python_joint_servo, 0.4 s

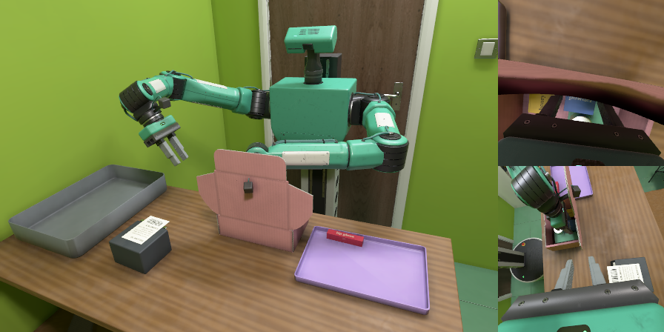R joints 117 38 -110 66 140 -81 -64, 710 -221 245, 0 55 -84, 100 -1 0, 30. L joints 90 13 -88 82 78 -88 68, 665 -12 37, 20 1 -98, -1 -100 -1, 68. Torso joints 530. Base. Camera 1399 345 621, -81 -40 -43, -42 91 -7
right.servo_j([2.049, 0.655, -1.919, 1.157, 2.448, -1.415, -1.120])
right.gripper.move(0.030)
left.servo_j([1.569, 0.234, -1.531, 1.430, 1.368, -1.542, 1.182])
left.gripper.move(0.068)
torso.move(0.530)
base.move(0.000, 0.000, 0.000)

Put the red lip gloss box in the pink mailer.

right.servo_j([2.049, 0.653, -1.920, 1.157, 2.448, -1.414, -1.120])
left.servo_j([1.658, 0.286, -1.474, 1.465, 1.446, -1.627, 1.158])
left.gripper.move(0.075)
